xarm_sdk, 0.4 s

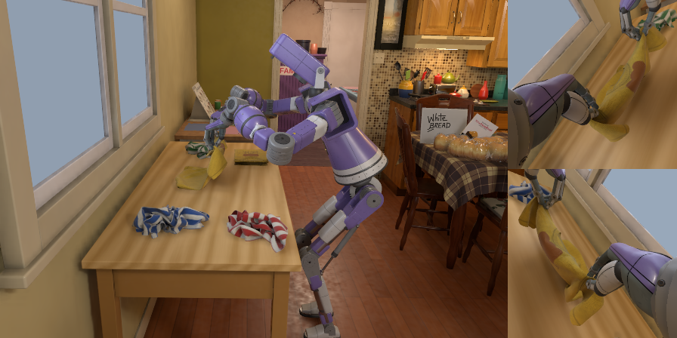R 536 -126 995, 8 1 -100, 84 53 7, 0, tips 16 43 122, 21 58 125, 5 58 124, -13 54 122. L 536 128 996, 8 -1 -100, -85 53 -7, 0, tips 17 -46 122, 22 -59 126, 5 -52 123, -12 -51 122. Base. Camera 407 1866 1450, -2 -95 -30, -100 1 2
right.set_servo_cartesian([536.5, -126.1, 994.6, 175.9, 2.0, 122.0])
right.set_gripper_position(2)
right.move_thumb(16.4, 42.7, 122.0)
right.move_index(21.3, 58.0, 124.8)
right.move_middle(4.6, 57.8, 124.1)
right.move_ring(-12.5, 54.3, 122.0)
left.set_servo_cartesian([536.0, 127.8, 996.3, -175.9, 1.9, -121.9])
left.set_gripper_position(0)
left.move_thumb(17.5, -45.9, 121.9)
left.move_index(21.9, -58.7, 126.0)
left.move_middle(5.0, -52.2, 123.2)
left.move_ring(-12.3, -50.9, 121.7)
base.move(0.0, 0.0, 0.0)

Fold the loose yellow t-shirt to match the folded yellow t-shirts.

right.set_servo_cartesian([507.1, -126.3, 967.6, 179.8, -0.3, 123.1])
right.set_gripper_position(0)
right.move_thumb(16.5, 52.6, 117.9)
right.move_index(20.2, 50.2, 121.6)
right.move_middle(4.6, 56.2, 123.2)
right.move_ring(-12.5, 54.5, 122.0)
left.set_servo_cartesian([506.3, 127.5, 969.0, -180.2, -0.2, -122.6])
left.move_thumb(21.0, -80.4, 99.6)
left.move_index(19.4, -31.5, 112.1)
left.move_middle(4.7, -44.6, 118.7)
base.move(-0.1, 0.0, 0.0)
